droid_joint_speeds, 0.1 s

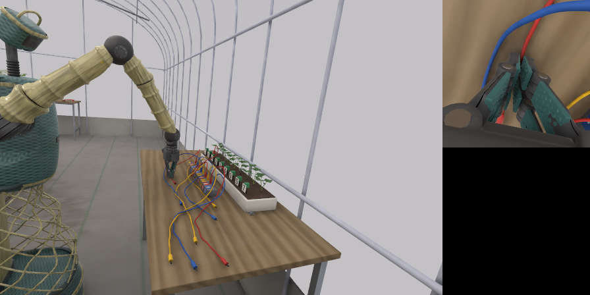R joints 132 2 14 101 -22 -33 112, 750 -109 21, 0 1 -100, 100 8 0, 4. Torso joints 565. Base. Camera 486 -1358 498, 40 89 -23, 92 -39 10

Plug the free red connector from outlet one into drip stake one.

[0.00, 0.01, 0.00, 0.00, 0.00, 0.00, -0.01, 1.00, 0.000, 0.000, 0.000, 0.00]
